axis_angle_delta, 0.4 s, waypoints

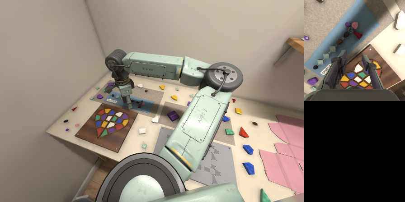R 636 39 843, -1 0 -100, -96 -28 1, 42. Base. Head -11 49. Camera 233 -15 1292, 65 -13 -75, -20 -98 0

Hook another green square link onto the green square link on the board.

position: 10.6 9.5 0.1; rotation: 0.01 -0.02 1.00 29.4
base: 0.0 0.0 0.0
